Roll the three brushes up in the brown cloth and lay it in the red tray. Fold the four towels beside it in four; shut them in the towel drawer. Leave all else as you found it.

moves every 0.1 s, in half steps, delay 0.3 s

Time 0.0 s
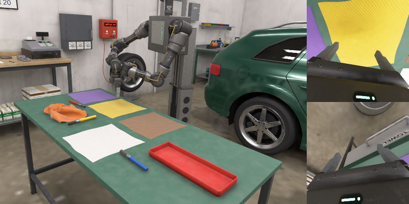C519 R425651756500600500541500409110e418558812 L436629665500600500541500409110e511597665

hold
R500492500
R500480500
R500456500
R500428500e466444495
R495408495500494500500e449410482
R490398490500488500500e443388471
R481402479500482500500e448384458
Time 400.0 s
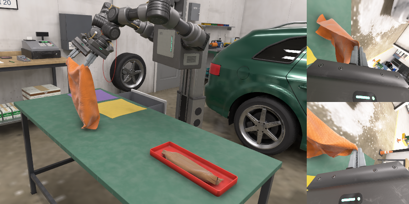C519 R377557599436565459426433508002e421488685 L415557552443579478434440455003e504489536

R518428478517486515500e540450479 L501432457488504513500
R518428478517484515500e542452479 L501432457488504513500
R518428478517484513500 L501432457488504513500
R516438480515488511500 L501436457488502511500
R513452485510490510500 L500440463488502511500
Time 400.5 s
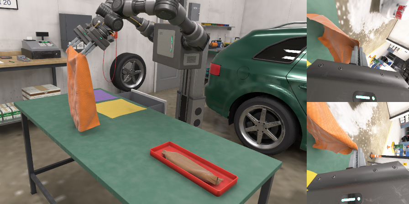C519 R382538593433563461436424487002e432474678 L414540540434570472440429464003e514482531

R506466490508494509500 L498454472491502508500
R503480495505496505500 L498470482495502507500
R502490498 L498486492e508490500
L499494496498500502500e504492501
hold
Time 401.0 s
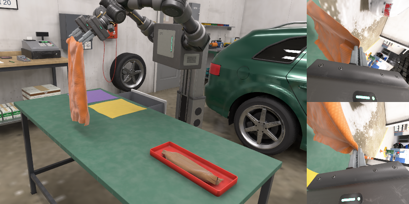C519 R385527590431561461443421476002e437468676 L415528532428562469445422471003e520479529

hold
R500500500
B500500502
B500500513
B500500531
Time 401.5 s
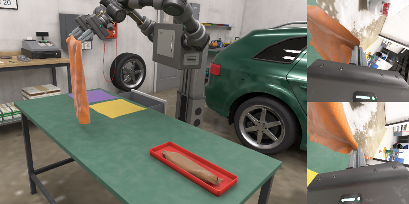C519 R385526589431561461443421476002e438468675 L414526531427561469446421472003e521478529

R503498497 L505500497 B500500549
R509498492 B500500559
L510500492 B500500564
L505498497500500500500 B500500561
R500498502500498500500 B500500551
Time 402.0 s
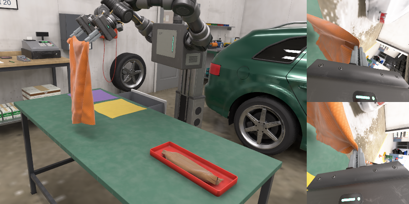C519 R393527573436561454446421470002e438468666 L428526519431561461449421466003e532478527

B500500535
R491500508 L491498508 B500500516
R491500508500500500500 L490500508
R493502506
hold
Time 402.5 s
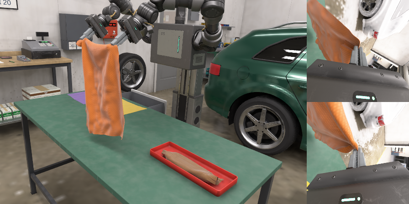C519 R414526545445561443453421460002e440468644 L459526498439561450456421457003e560478526

hold
hold
R502498500
hold
hold
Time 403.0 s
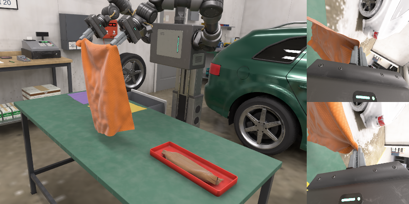C519 R413527546445561443453421460002e440468644 L457527499439561449456421458003e560478527

hold
hold
hold
hold
hold
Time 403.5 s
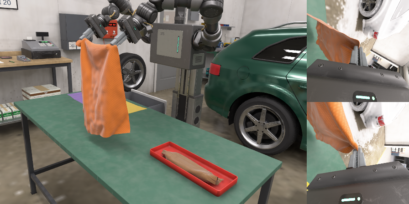C519 R413526546445561443453421460002e440468644 L457527499439561449456421458003e560478527

hold
hold
hold
hold
hold
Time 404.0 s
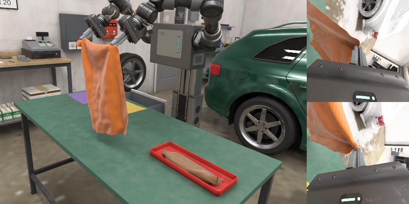C519 R413526546445561443453421460002e440468644 L457527499439561449456421458003e560478527

hold
hold
hold
hold
hold
